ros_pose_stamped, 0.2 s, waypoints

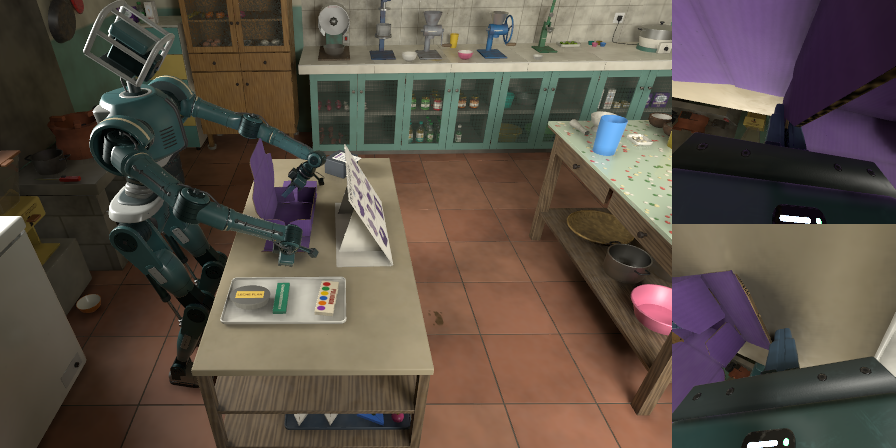R 506 -235 23, -24 56 -79, -2 -82 -57, 0. L 466 157 47, -66 1 -75, -1 -100 0, 2. Base. Camera 735 -1469 980, -3 83 -55, 100 3 -1
right_pose: {position: {x: 0.5065, y: -0.2348, z: 0.0231}, orientation: {x: -0.947, y: -0.028, z: 0.119, w: 0.298}}
right_gripper: {position: 0.0000}
left_pose: {position: {x: 0.4659, y: 0.1572, z: 0.0471}, orientation: {x: -0.937, y: 0.004, z: 0.350, w: 0.004}}
left_gripper: {position: 0.0024}
base: {forward: 0.0000, left: 0.0000, turn_left: 0.000}

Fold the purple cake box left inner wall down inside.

right_pose: {position: {x: 0.5063, y: -0.2040, z: 0.0340}, orientation: {x: -0.945, y: -0.032, z: 0.123, w: 0.300}}
right_gripper: {position: 0.0004}
left_pose: {position: {x: 0.4611, y: 0.1561, z: 0.0389}, orientation: {x: -0.931, y: 0.004, z: 0.364, w: 0.004}}
left_gripper: {position: 0.0035}
base: {forward: 0.0000, left: 0.0002, turn_left: 0.001}
